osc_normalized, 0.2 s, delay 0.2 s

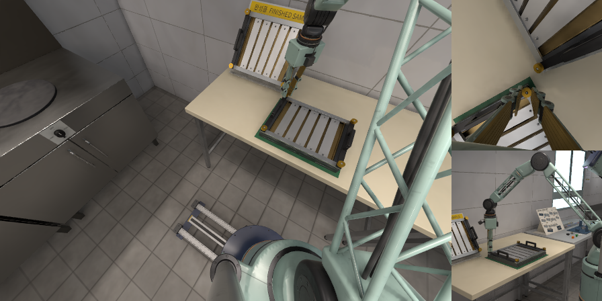R 811 204 79, 0 0 -100, 68 -74 0, 25. Base. Camera 42 236 634, 47 20 -86, 39 -92 0

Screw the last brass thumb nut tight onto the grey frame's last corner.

[-0.004, -0.006, 0.000, 0.000, 0.001, -0.477, 0.81, 0.000, 0.000, 0.000]
